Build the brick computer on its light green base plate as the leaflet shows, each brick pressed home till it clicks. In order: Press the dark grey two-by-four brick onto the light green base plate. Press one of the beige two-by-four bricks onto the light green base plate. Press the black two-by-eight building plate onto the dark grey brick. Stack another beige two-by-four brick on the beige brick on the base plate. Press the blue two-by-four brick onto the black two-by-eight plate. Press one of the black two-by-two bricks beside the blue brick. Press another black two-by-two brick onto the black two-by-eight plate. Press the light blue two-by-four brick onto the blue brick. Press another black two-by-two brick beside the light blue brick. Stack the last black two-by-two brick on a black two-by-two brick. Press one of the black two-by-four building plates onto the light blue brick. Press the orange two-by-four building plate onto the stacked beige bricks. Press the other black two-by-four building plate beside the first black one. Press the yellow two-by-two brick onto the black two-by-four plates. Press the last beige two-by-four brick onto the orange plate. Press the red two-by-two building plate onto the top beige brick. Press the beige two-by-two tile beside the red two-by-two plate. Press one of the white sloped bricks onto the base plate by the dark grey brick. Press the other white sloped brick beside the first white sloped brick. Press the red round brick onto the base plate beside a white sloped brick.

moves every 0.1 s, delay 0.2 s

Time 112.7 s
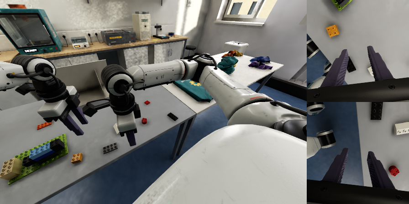C541 R479594302500600501470499596045e544535338 L424590312500600500485500599045e407511239 E461541

B543497431
B540497436
B535498443
R500500499 B529499452
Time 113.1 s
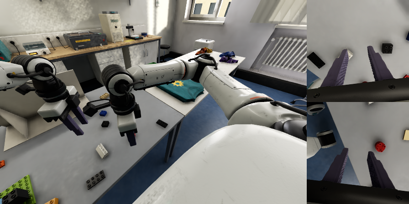C541 R479594302500600500470500596045e543535337 L424590312500600500485500599045e407511235 E461541

L500500499 B523499463
B516499474
L499500499 B508500487
R499499499 L499499498
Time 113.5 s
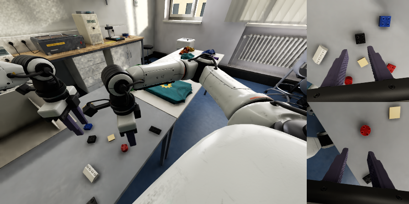C541 R479594302500600500470500596045e544535338 L424591311500600500485500599045e407511239 E461541

hold
hold
hold
hold
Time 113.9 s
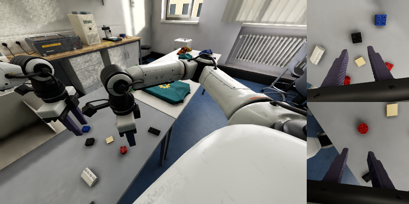C541 R478594302500600500470500596045e544535338 L424590311500600500485500599045e406511239 E461541

hold
E501500
E516500
E544500
E579500
E609500
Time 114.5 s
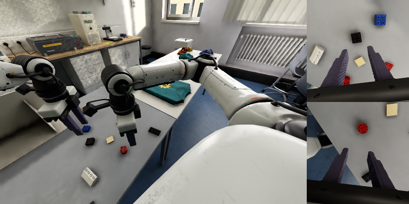C541 R479594302500600500472499596045e545535337 L425590312500600500486500599045e406511240 E462541

E628500
E633500
E624500
E601500
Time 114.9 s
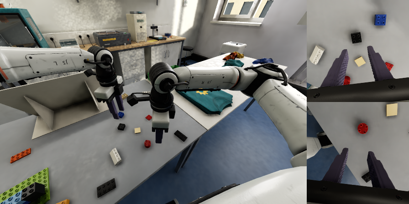C541 R518594303500600501521499598045e593535303 L475590338500600500535500594045e424511283 E490541

E567500
hold
hold
hold
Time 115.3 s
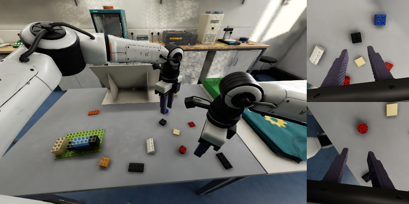C541 R546594290500600500557499582045e615535261 L520590339500600500568500573045e452511309 E513541

hold
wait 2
L499501500
L497507502
L496516503500499500500
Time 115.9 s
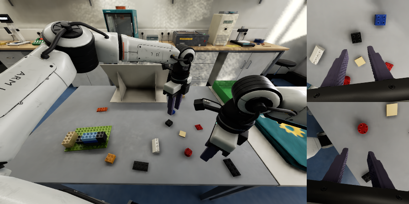C541 R549594288500600500561499579045e617535255 L526590338500600500572500570045e456511311 E516541

L496527503
L497535502500499500500
L498536501
L499532501
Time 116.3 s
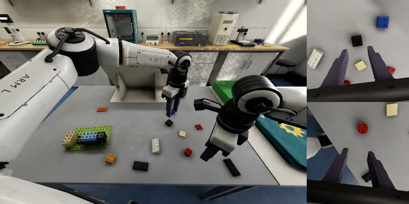C541 R549594288500600501561499579045e617535255 L524600339500600500571500570045e456517312 E516541

L500523501
L500514500
L500507500
hold
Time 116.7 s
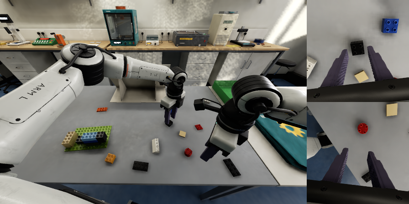C541 R549594288500600500561499579045e617535255 L524611339500600500571500571045e456522313 E516541

hold
hold
L499503500
L498506501
hold
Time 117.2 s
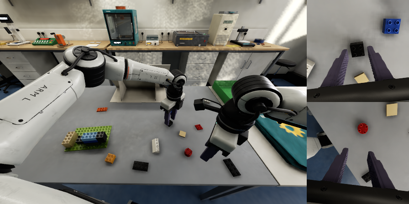C541 R549594288500600500561499579045e617535255 L524613339500600500571500571045e457523313 E516541

hold
hold
L500500500500500500460
L500500500500500500460
L500500500500500500460
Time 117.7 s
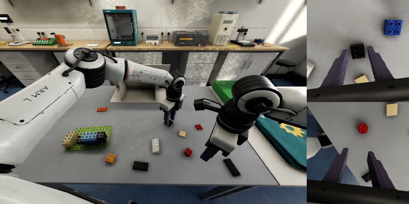C541 R549594288500600500561499579045e617535255 L523615340500600500571500571045e456524314 E516541

hold
hold
L500500500500500500474
hold
hold
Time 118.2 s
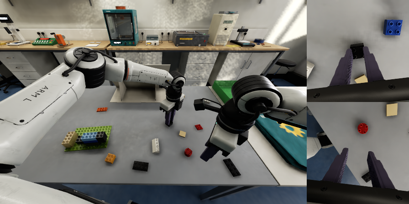C541 R549594288500600500561499579045e617535255 L523615340500600500571500571025e456524314 E516541

L497497499500499500500
L492491497500498500500
L480486494500495500500
L463483490499491500500e463478500
L450483487499488501500
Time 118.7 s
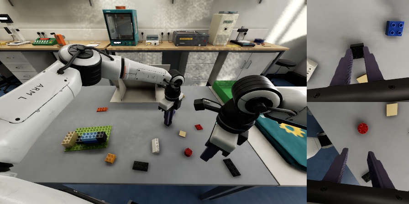C541 R549594288500600500561500579045e616535255 L519611338500600501568499573025e451520314 E516541

L444484484499487501500
L442486483499487501500
L442487484499486501500
L442486484499486501500e445488480
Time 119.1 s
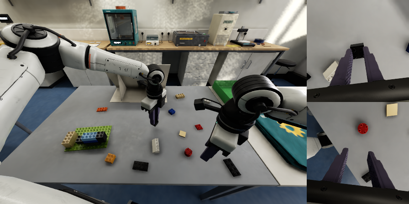C541 R549594288500600500561500579045e617535255 L498605333501600501555499584025e434512312 E516541

L441486484499487501500e445491475
L441486484499487501500e442505472
L441487484499486501500e443515468
L441487484499486501500e445519462
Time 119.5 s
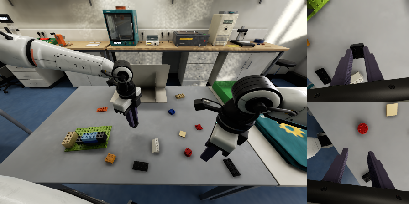C541 R549594288500600500561500579045e617535255 L473599326501600501537499593025e408508303 E516541

L442486483499486501500e449526458
L441486484499486502500
L441486484499486502500
L442488484499487501500
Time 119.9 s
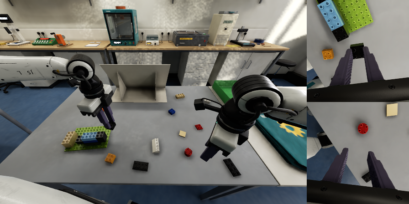C541 R549593288500600500561500579045e617535255 L444591317501600500513500599025e378520281 E516541

L444492485499487501500
L452501487499489502500
L464513491499492502500
L478518494499495502500
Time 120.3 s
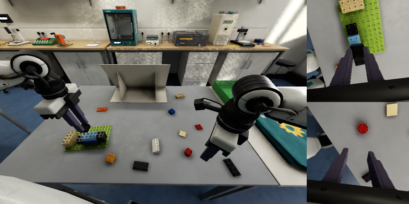C541 R549593288500600500561500579045e617535255 L421588311502600500495500600025e367537260 E516541

L490515498
L497510500
hold
hold
